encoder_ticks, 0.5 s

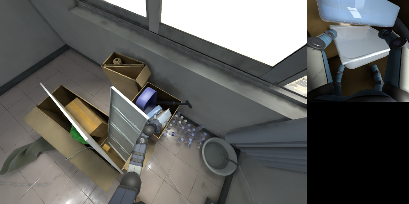R joints -24 7 69 17 -47 61, 432 110 579, 50 0 -87, 53 -79 30, 130, tips 0 -73 147, 73 0 147, 0 73 147, -73 0 147. Torso joints 297. Base. Head 34 66. Camera 249 34 1444, 34 23 -91, 56 -83 0
1780,2133,2829,2241,1511,2738,130,0,-73,147,73,0,147,0,73,147,-73,0,147,297,0,0,2048,2439,2797

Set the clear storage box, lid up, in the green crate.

1791,2161,2741,2217,1570,2758,130,0,-73,147,74,0,147,0,73,147,-74,0,147,297,0,0,2048,2438,2797
